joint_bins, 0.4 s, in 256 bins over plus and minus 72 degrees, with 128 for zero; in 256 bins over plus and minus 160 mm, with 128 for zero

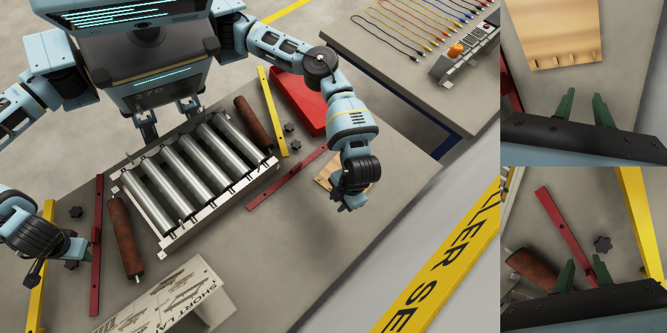R joints 113 66 -84 102 87 -90 -115, 501 -388 870, 0 0 -100, -49 -87 0, 34. L joints 128 31 -113 51 -73 80 106, 669 344 872, 0 0 -100, 100 0 0, 34. Torso joints 365. Base. Camera 854 -72 1716, -43 24 -87, 44 90 3

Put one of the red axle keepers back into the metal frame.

128 129 128 128 128 128 128 78 129 128 128 130 128 128 129 78 128 125 124 129
